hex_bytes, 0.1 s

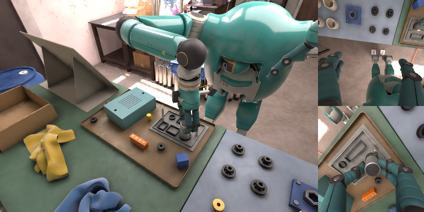R 69 407 395, 0 100 0, 25 0 -97, 25, tips 0 -20 145, 12 21 146, -12 23 146. L 341 236 352, 0 100 0, -85 0 52, 126, tips 0 75 145, 12 -74 147, -12 -74 147. Base. Camera 477, -3 64 77, 100 5 0

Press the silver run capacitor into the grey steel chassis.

803800808800800800EB3800800800800800800800800800800800800800800800000800800800800800800800800800800800800
